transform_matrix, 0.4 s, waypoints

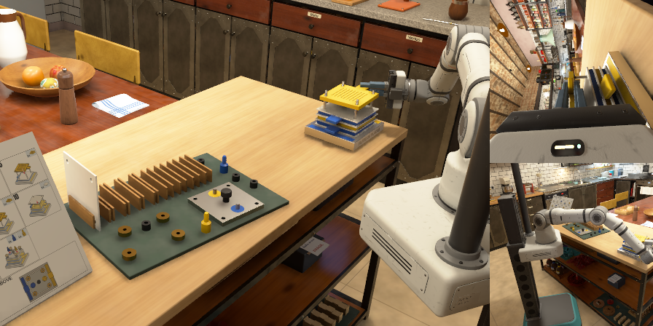R 749 -181 125, 49 87 -4, -1 -4 -100, 10. Base. Camera -692 854 775, 80 -36 -48, -38 -92 5
matrix: 0.871 -0.012 0.492 0.749 -0.492 -0.043 0.870 -0.181 0.010 -0.999 -0.043 0.125; gripper: 0.010
base: 0.000 0.000 0.000

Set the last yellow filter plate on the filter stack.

matrix: 0.871 -0.007 0.491 0.749 -0.491 -0.004 0.871 -0.181 -0.004 -1.000 -0.007 0.091; gripper: 0.000
